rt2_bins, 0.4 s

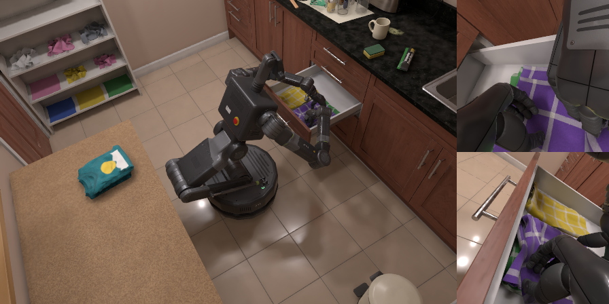R 504 -55 503, -9 2 -100, 16 99 1, 16, tips 16 32 124, 21 63 125, 4 64 125, -12 62 122, -28 63 109. L 611 11 504, -10 8 -99, -74 67 13, 28, tips 15 -26 125, 21 -68 125, 4 -68 125, -13 -69 122, -28 -71 109. Base. Camera -450 -1237 2229, 19 58 -80, 89 -44 -11

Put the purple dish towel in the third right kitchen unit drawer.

0 128 127 124 128 128 128 223 128 128 128 128 128 128 128 127 128 128 125 128 128 126 128 128 128 124 128 128 128 181 128 128 128 128 128 128 128 127 128 128 128 128 128 128 128 128 128 128
